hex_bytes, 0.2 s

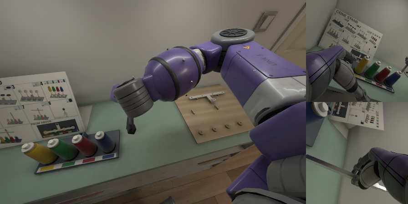R -98 305 315, 23 73 65, -94 0 34, 7, tips 16 36 124, 24 58 125, 7 58 125, -10 42 56. L -462 313 -60, 73 50 47, 55 0 -84, 96, tips 15 12 123, 21 -106 124, 4 -106 125, -13 -107 122. Base. Head -29 46. Camera 489, 0 72 70, 100 0 0

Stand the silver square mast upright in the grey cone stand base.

8BF9C167C7146BA732FFF800800800800800800800800800800800800800800800800800800000800800800800800800800800800800800800800800800800800
